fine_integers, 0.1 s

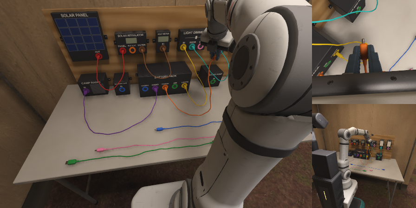R 536 -203 290, 32 -38 -87, -75 -66 1, 13. Base. Head -8 44. Camera 5 139 550, 71 -10 -70, -14 -99 0
53579,-20331,28996,25874,-11651,6827,1277,0,0,0,-1412,7688

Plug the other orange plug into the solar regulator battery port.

55976,-13783,30780,27072,-9744,7120,0,-8,0,0,-1415,7689
